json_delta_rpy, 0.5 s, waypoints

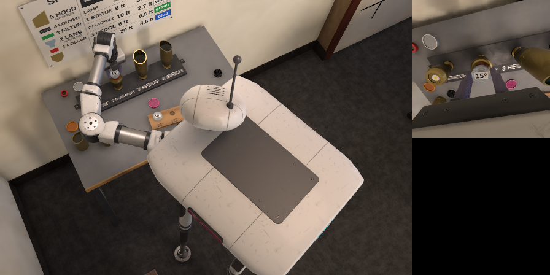R 775 -65 136, 0 0 -100, -26 -96 0, 41. Base. Camera -163 439 1719, 25 -32 -91, -72 -69 5

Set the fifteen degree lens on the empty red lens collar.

{"arm": {"position": {"x": 0.0, "y": 0.0, "z": -1.0}, "rotation": {"roll": 0.0, "pitch": 0.0, "yaw": -0.5}, "grip": 0.48}, "base": {"forward": 0.1, "left": 0.0, "turn_left": 0.0}}
